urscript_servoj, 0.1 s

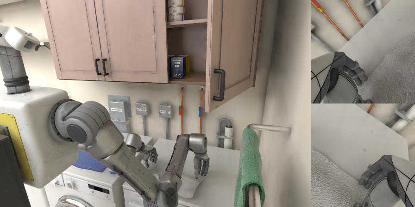R joints 12 27 4 93 23 -86 12, 557 -483 40, -29 5 -96, 94 -19 -29, 40, tips 14 23 134, 25 78 135, 6 79 135, -11 79 131. L joints 44 -1 -74 74 4 -69 73, 579 -190 30, 3 -1 -100, -96 27 -3, 40, tips 14 -23 134, 25 -79 135, 7 -79 135, -12 -79 132. Torso joints 888. Camera -328 -644 754, 87 38 -32, 39 -92 -5
servoj([0.2029, 0.4799, 0.0738, 1.6280, 0.3967, -1.5038, 0.2058]) # right
rq_move(157) # right
set_thumb([0.014, 0.023, 0.134]) # right
set_index([0.025, 0.078, 0.135]) # right
set_middle([0.006, 0.079, 0.135]) # right
set_ring([-0.011, 0.079, 0.131]) # right
servoj([0.7711, -0.0138, -1.2969, 1.2830, 0.0747, -1.2087, 1.2713]) # left
rq_move(157) # left
set_thumb([0.014, -0.023, 0.134]) # left
set_index([0.025, -0.079, 0.135]) # left
set_middle([0.007, -0.079, 0.135]) # left
set_ring([-0.012, -0.079, 0.132]) # left
set_torso([0.888])

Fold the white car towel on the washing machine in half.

servoj([0.2002, 0.4733, 0.0668, 1.5979, 0.3913, -1.4720, 0.1997]) # right
set_index([0.025, 0.079, 0.136]) # right
servoj([0.7614, -0.0200, -1.3096, 1.2463, 0.0634, -1.1744, 1.2826]) # left
rq_move(158) # left
set_middle([0.007, -0.078, 0.135]) # left
